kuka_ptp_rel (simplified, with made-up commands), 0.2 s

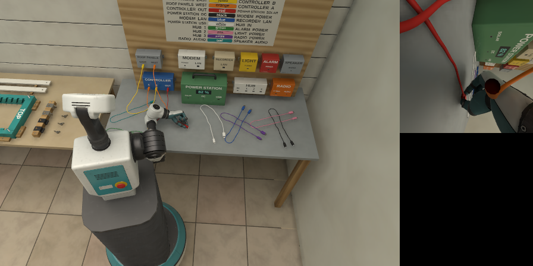R joints 22 -1 64 -62 -93 35, 429 -375 832, -58 -51 -63, 64 -77 4, 0, tips 14 37 123, 16 58 126, 7 44 67, -10 40 60, -21 40 54. Torso joints 373. Base. Camera -631 -230 2168, 59 -13 -80, -20 -98 1

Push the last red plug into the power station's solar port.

PTP_REL {A1 -0.14, A2 -0.05, A3 0.96, A4 -0.09, A5 -0.40, A6 -0.71}
GRIP(0.3)
SET_middle({middle_x 0.0, middle_y 0.1, middle_z -1.7})
SET_ring({ring_x 0.1, ring_y 0.9, ring_z -1.5})
SET_little({little_x -0.3, little_y 0.3, little_z -1.4})
